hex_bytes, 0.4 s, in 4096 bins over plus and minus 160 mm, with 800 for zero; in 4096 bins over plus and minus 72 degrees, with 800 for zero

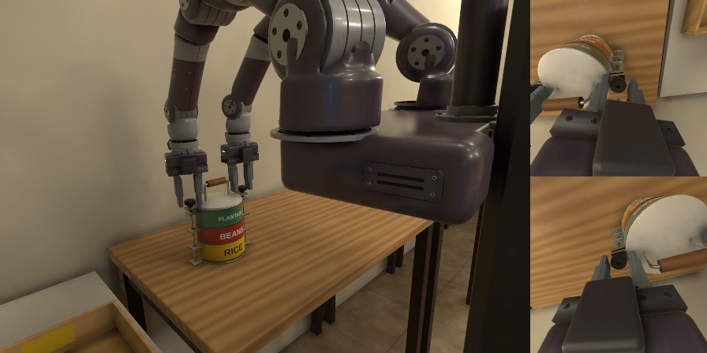R -76 266 891, 0 100 0, -83 0 -56, 36. L -200 265 785, -1 100 1, -92 0 -39, 36. Base. Camera 444, -1 26 97, 100 3 0

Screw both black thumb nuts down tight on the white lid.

7FE7FA8097FB7F795DF527FE7FD80180580195DF55800800800
